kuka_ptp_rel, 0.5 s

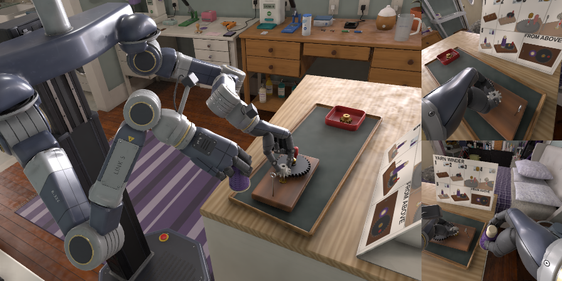R joints 13 53 -39 109 29 -100 64, 506 -34 206, 6 51 -86, 99 -13 0, 28, tips 13 25 124, 24 67 125, 6 69 125, -10 43 56, -22 41 51. L joints 43 60 -83 107 20 -92 115, 548 139 88, 37 -30 -88, -61 -79 1, 8, tips 15 -30 124, 16 -61 125, 7 -45 63, -10 -42 56, -22 -42 51. Torso joints 577. Base. Camera 791 -503 655, -49 66 -57, 85 52 -12

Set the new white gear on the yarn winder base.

R: PTP_REL {A1 0.03, A2 -0.07, A3 -0.03, A4 -0.02, A5 -0.04, A6 0.07, A7 -0.03}
R: GRIP(12.4)
R: SET_thumb({thumb_x 1.7, thumb_y 0.0, thumb_z 0.1})
L: PTP_REL {A1 1.11, A2 -2.14, A3 -3.57, A4 -1.73, A5 -2.81, A6 3.41, A7 1.28}
L: GRIP(0.0)
